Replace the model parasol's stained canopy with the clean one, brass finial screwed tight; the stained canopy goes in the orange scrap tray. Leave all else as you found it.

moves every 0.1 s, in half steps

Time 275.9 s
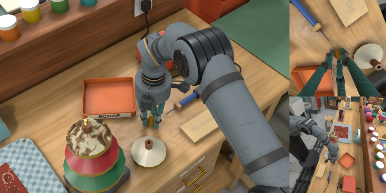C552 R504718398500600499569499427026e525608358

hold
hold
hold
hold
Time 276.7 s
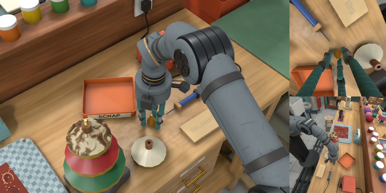C552 R504717398500600499569499427037e525607358

R500434500
R499414496499498498511
R496400495499494498500
R493394490498492501500
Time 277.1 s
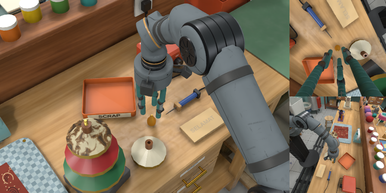C552 R504700398500600499570499429041e527595354

R490392486498492501500
R483392478498492499500
R477396471499490498500
R471400465499488498500
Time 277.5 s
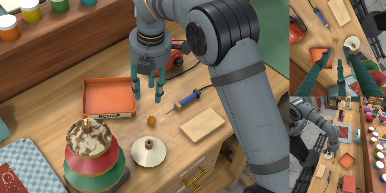C552 R501677394500600500575500433048e527582346

R466404456498488499500e492462459
R460410449498488499500
R455416445498488499500
R448424436498488499500
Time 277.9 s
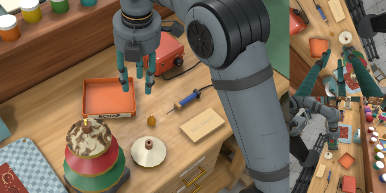C552 R493657384500600499580499440048e525573336

R444432431498488501500
R441442426498488501500
R437452421498488499500
R435464419498488499500
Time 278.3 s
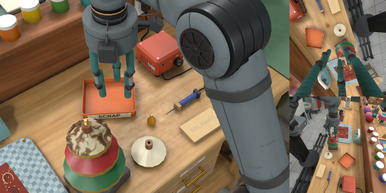C552 R481644368500600499585500448048e521567326

R435476421498490499500
R444488431498492501500
R456502444500492500500
R473512464500492500500
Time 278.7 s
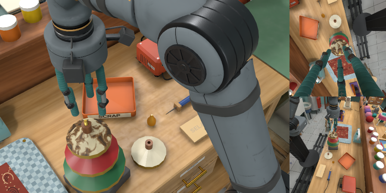C552 R469641353501600499589499454048e516565318

R487518483
R494514495
hold
hold
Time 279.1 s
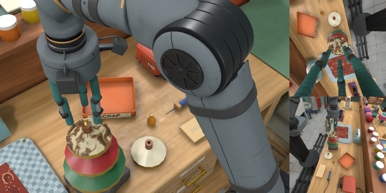C552 R467643351501600499590499455048e515565318

hold
R501508502500500500485
R501520502
R500534500
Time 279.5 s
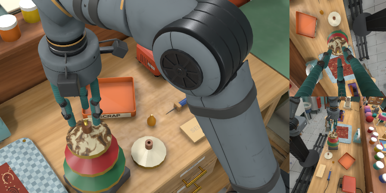C552 R467646351501600499590499455039e515565318

R500544500
R500542500
R500536500
R500524500
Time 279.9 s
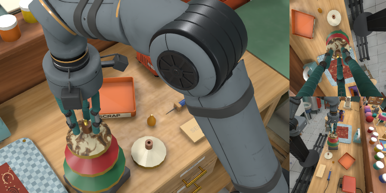C552 R467655351501600499590499455033e514567319

R500516500
hold
hold
hold
R500500500498500501480
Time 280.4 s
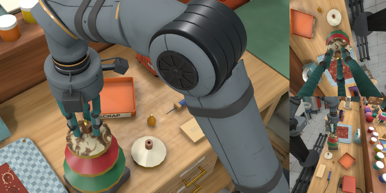C552 R467656351501600499589499455033e514567319

hold
hold
hold
hold
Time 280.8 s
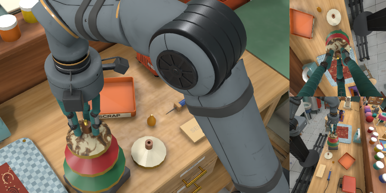C552 R467656351501600498589499455026e514567320

hold
hold
hold
hold
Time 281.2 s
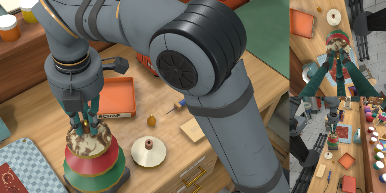C552 R467656351501600498589499455020e514567320

R500500500500500500490
hold
hold
hold
hold
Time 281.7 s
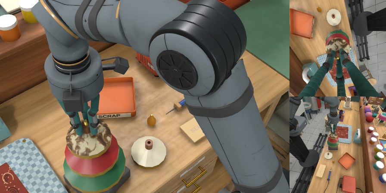C552 R467656351501600498589499455020e514567320

R500488500
R500476500
R500464500
R500458500
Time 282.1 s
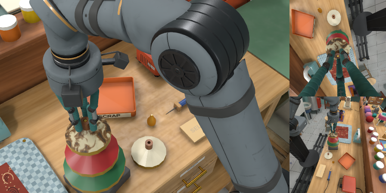C552 R467652351500600498589499455020e514566319

R500456500
R500456500
R500456500
R500454500502500499500
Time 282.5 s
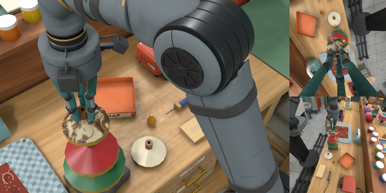C552 R467642351500600498590499455020e515564318

R502452499
R501446502500504500500
R501442512500506500500
R503446526502508499500
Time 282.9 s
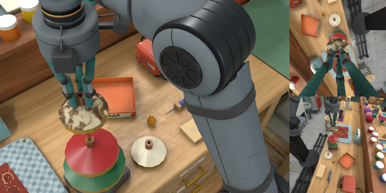C552 R467630352499600499589500453020e514563317

R507470546502510499500
R508502564502512499500
R511534580502512501500
R511556588505512503500e501532552
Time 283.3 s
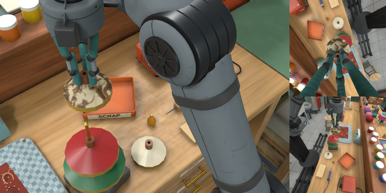C552 R469629364500600500584500446020e511567324

R511568588505514503500e505536553
R512574584505514503500e502536549
R509576579506514505500e503538547
R508580577506514505500
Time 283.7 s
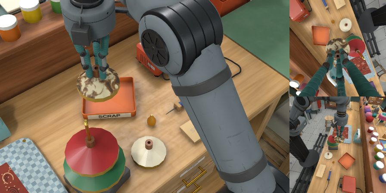C552 R471645382499600502578502438020e510576336

R509582574505514503500
R511582574505514503500
R509584572506514505500
R508586571507514504500
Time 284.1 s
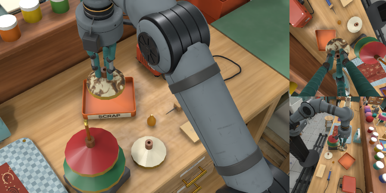C552 R473663398498600504572505430020e509587346

R508588571507514504500
R507588567506514505500
R508586562505512503500
R506582557505510503500
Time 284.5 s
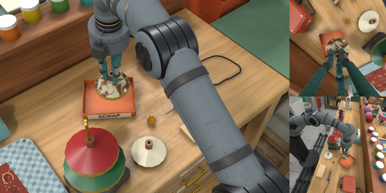C552 R475681412496600507564508424020e508602356

R503570545505510503500
R501554533505508503500
R501536518502506501500
R500522506
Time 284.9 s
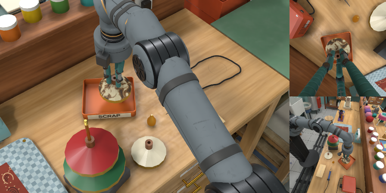C552 R476694419496599509559510420020e506613360

R498510501
hold
hold
R499508498
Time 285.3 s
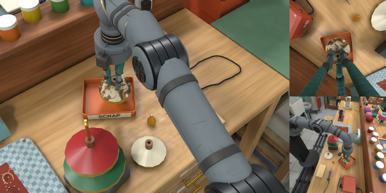C552 R476695419496599510559510420020e506614360

R498520494
R497534497
R498542499e502528501
R500538500
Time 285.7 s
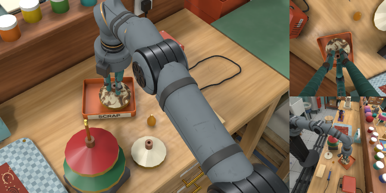C552 R475703418496599509559510420020e506617360

R501528502
R500518500
R498512499
hold
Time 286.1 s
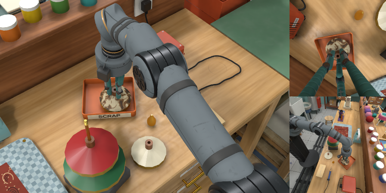C552 R475706418496599509559510420020e506620360

hold
R500500500500500500520
hold
hold
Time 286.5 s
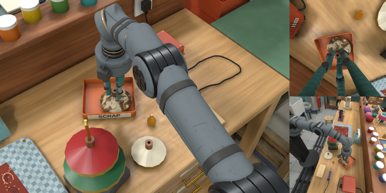C552 R475706418496599509559510420028e506620360

hold
hold
hold
R500498500
R500488500
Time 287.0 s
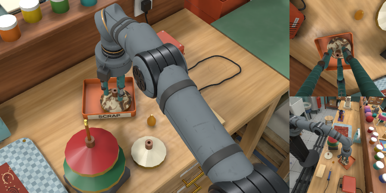C552 R475706418496599509559510420040e506620360

R502474499
R505456494500498500500
R509444483498494499508
R525448457495490497500
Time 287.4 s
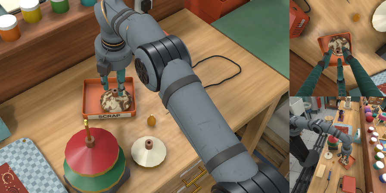C552 R476698416496599509561510421040e508612359

R540462432495486497500
R551478412495484497500e559422453
R557490404494482495500e558434448
R556500400493480496500e554448449
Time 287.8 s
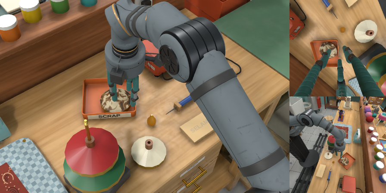C552 R486692399497600507570507429048e519596350

R553508403491480496500e547454453
R552514406491480496500
R551516412493482496500
R541518427493484496500
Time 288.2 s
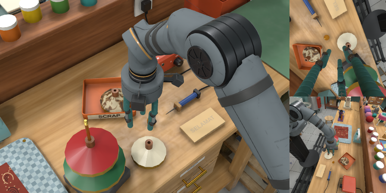C552 R498694379499600503580502439048e528586339

R530518445493486498500
R516518470495490497500
R509514487496494499500
hold
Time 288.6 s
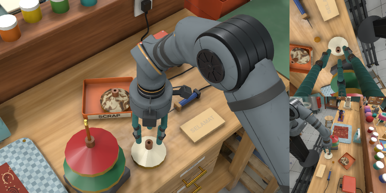C552 R502697371500600499584500446048e530585337

hold
hold
R498514501500500500485
R498528501
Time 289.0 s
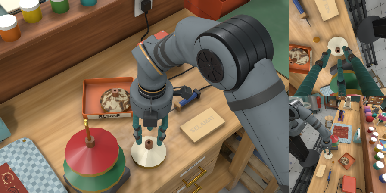C552 R502699371500600499584499446048e530586337

R498538501
R500542500
R500536500
R500524500
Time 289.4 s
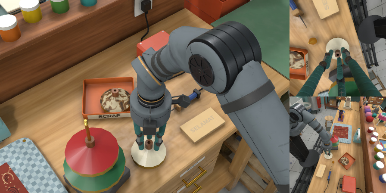C552 R502707371500600499584499446033e528591340

R500512500
R500504500
hold
R500498500500500500480
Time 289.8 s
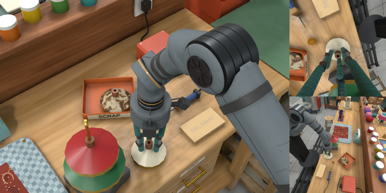C552 R502709371500600499584499446033e528592340

hold
hold
hold
hold
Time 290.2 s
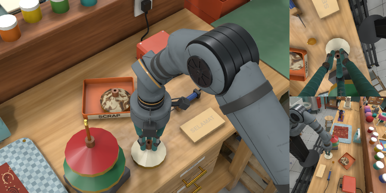C552 R502708371500600499584499446021e528592340

hold
hold
R500500500500500500490
hold
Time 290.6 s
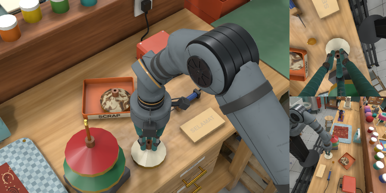C552 R502708371500600499584499446020e528592340

hold
hold
hold
R500488500
R500470500
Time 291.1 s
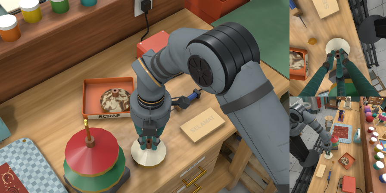C552 R502707371500600499584499446020e528591340

R500442500
R499420498499502498500
R497402497499502498500e518452470
R494394495499502498500
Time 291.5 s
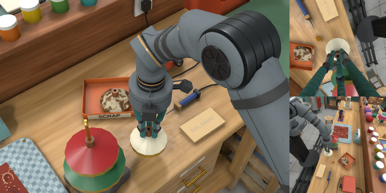C552 R502688371500600499584500445020e532582335

R492390494
R488392493
R483394491499502498500
R478394488499504498500
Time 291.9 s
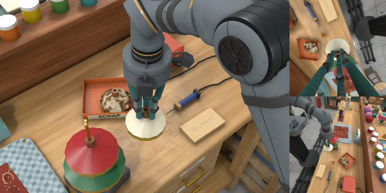C552 R499665369500600500583500444020e534571328

R475394485
R468396482
R460400478498502499500
R452404472
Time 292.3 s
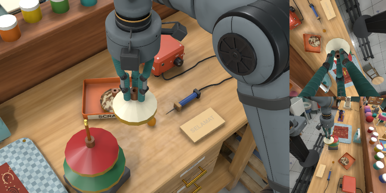C552 R492642365500600499582500443020e532566323

R442414467499502498500
R432424461
R422444456500502500500
R418468453500502500500
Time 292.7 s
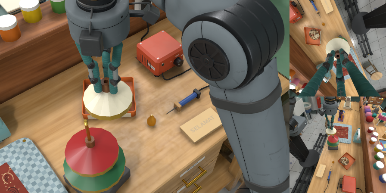C552 R477628357500600499581500442020e523564320

R427502459
R443528469500502500500e466516499
R468534482
R490530495499502502500
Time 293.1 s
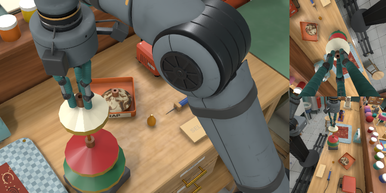C552 R467633351501600500580499441020e515566319

R498520501
R498512501
R499506498
hold
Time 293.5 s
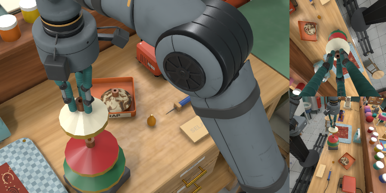C552 R467635351500600499580499440020e516567319

hold
R501500502
hold
hold
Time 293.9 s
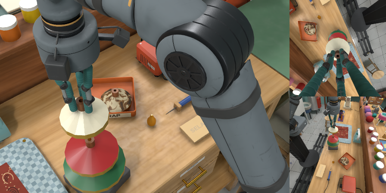C552 R467635351500600499580499440020e516567319

R500504500
R498508501
R498510501
R500510500
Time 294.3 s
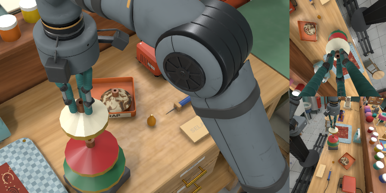C552 R467637351501600499580499440020e515567319

R500514500
R500520500
R500532500
R500542500
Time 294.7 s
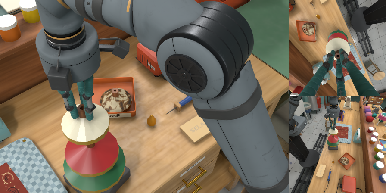C552 R467643351501600499580499440020e516568319

R500546500
R498548501
R498546501
R498542501
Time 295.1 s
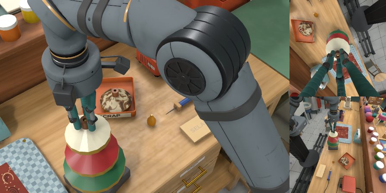C552 R467653351501600499580499440020e516570320

R498530501
R499518502
hold
R498502501
R498502501
hold
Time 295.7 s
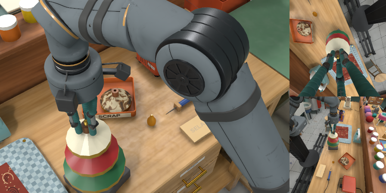C552 R467656351500600499580499440020e515571321

R498502501500498500511
hold
R498502501500500500500
hold
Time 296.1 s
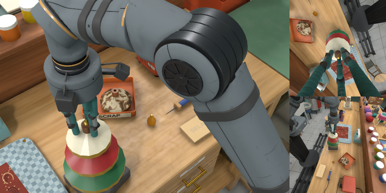C552 R467657351500600499580499440031e515571321

R502498499
R502488499
R500474500
R500452500
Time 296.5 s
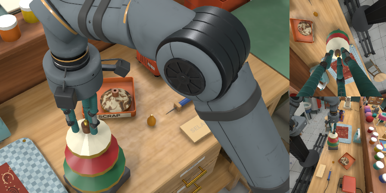C552 R467653351500600499580499440031e516570320

R503438503500502500523
R512444513
R522466527499502498500
R534498546499504498500
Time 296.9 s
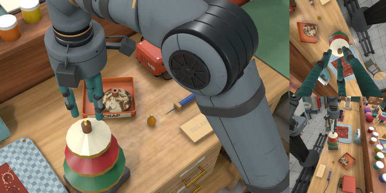C552 R470643355500600499579499439048e517568320

R545526560
R553548568500506500500
R555560567500506500500
R552568564502506499500e522532539
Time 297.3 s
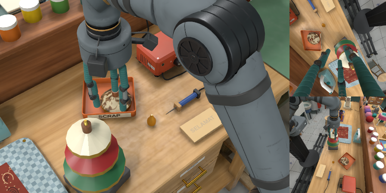C552 R481654369501600498577498436054e521571328

R550572563502506499500
R547574561502506501500
R547576559501506502500
R544578556500506500500
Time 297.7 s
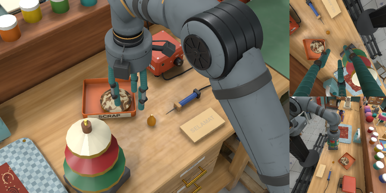C552 R491670382501600498574498433054e525579337

R543580554502506499500
R540582553502504501500
R540582551502504501500
R536582546502506501500
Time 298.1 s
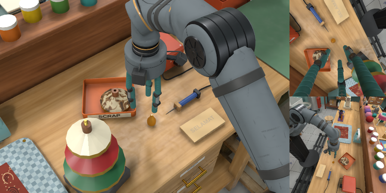C552 R500688393501600498572498430054e527589347

R528578540
R519566528502504499500e507550523
R509552518502504499500
R504536507
